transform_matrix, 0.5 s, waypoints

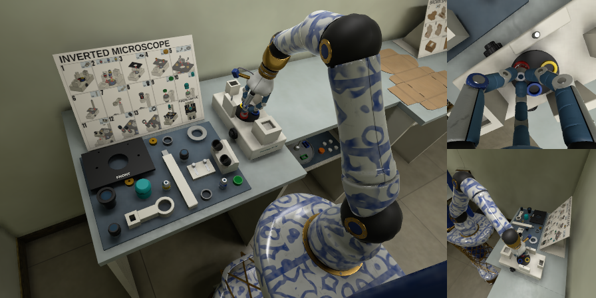R 562 -31 114, 8 19 -98, 50 -86 -13, 12, tips 0 -15 147, 11 7 146, -12 6 146. Base. Camera 14 436 754, 50 -37 -78, -44 -89 14
matrix: 0.862 0.500 0.079 0.562 0.479 -0.857 0.190 -0.031 0.163 -0.125 -0.979 0.114; gripper: 0.012; thumb: 0.000 -0.015 0.147; index: 0.011 0.007 0.146; middle: -0.012 0.006 0.146
base: 0.000 0.000 0.000

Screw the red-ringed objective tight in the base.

matrix: 0.845 -0.530 0.068 0.562 -0.532 -0.825 0.191 -0.028 -0.045 -0.198 -0.979 0.107; gripper: 0.000; thumb: 0.000 -0.009 0.145; index: 0.009 0.006 0.145; middle: -0.013 0.005 0.146
